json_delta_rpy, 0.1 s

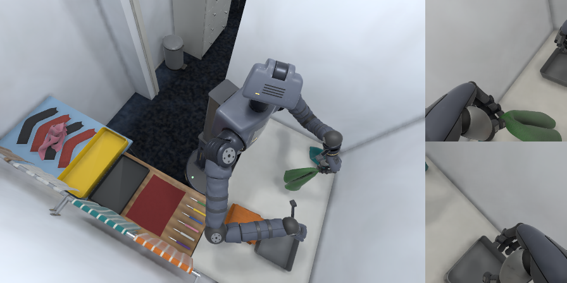R 564 -147 1068, 0 0 -100, 88 47 0, 45, tips 15 17 124, 21 77 126, 4 77 125, -13 78 121, -27 80 109. L 476 146 1202, 0 0 -100, -100 8 0, 0, tips 16 -37 124, 22 -52 126, 4 -49 126, -13 -47 122, -28 -49 110. Base. Camera 149 -477 2085, -18 35 -92, 73 68 12

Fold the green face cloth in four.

{}
